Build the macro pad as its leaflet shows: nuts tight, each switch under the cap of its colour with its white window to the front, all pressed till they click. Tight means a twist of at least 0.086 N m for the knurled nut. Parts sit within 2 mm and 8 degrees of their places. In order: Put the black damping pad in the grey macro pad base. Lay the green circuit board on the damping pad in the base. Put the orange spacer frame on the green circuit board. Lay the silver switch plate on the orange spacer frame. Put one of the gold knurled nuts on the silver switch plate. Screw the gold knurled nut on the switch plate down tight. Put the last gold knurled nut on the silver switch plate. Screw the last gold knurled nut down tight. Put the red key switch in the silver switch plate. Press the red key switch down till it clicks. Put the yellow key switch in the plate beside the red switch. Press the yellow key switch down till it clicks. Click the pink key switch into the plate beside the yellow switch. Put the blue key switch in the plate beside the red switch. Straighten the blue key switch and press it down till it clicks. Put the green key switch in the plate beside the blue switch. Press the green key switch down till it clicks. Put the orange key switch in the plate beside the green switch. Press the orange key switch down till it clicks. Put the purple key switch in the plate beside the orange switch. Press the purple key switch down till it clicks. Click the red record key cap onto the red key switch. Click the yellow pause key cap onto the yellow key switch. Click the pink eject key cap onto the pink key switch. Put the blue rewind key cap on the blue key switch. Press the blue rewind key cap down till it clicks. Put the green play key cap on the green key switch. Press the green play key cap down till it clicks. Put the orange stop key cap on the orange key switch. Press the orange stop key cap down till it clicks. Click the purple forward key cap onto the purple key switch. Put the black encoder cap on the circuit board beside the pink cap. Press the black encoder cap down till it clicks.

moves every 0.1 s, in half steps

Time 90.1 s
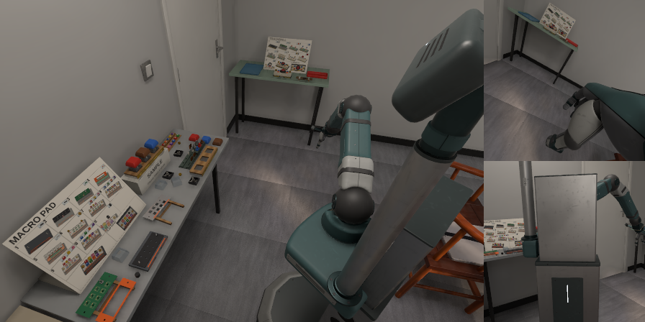C541 R613719547483598510544498590040t515509624i515585626m506544575e599611449

B501500584
B501500581
B501499577
B500499572
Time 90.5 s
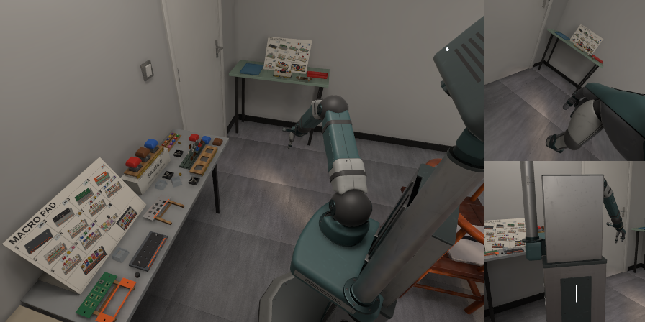C541 R565720546481598506519498598040t515509624i515585626m506544575e579611448

B500499567
B501499560
R500500500 B501499554
B501499547
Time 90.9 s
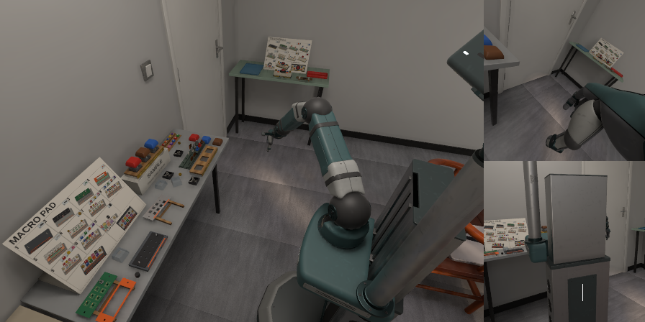C541 R534720539481598502502498600040t515509624i515585626m506544575e564611445

B501499539
R502500501 B501499530
R502500501 B500499522
B500499513
